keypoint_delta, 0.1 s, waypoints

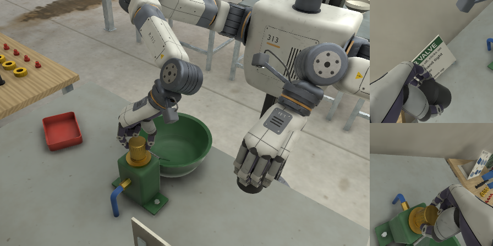R -97 531 525, 0 100 0, -100 0 1, 21, tips 17 21 124, 16 71 125, 6 43 72, -10 40 64, -21 39 58. L 153 435 378, 0 100 0, 72 0 69, 47, tips 15 -14 124, 21 -76 126, 4 -76 126, -12 -68 122, -28 -70 110. Base. Camera 1508, 3 65 76, 100 -5 0

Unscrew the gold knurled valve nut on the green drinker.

R500500500479500518522500483t502539485i505464485m500500497r500500496l501500499 L500500500488499488510499512t500474495i498514497m500511497r500501500l500499500 B500500500
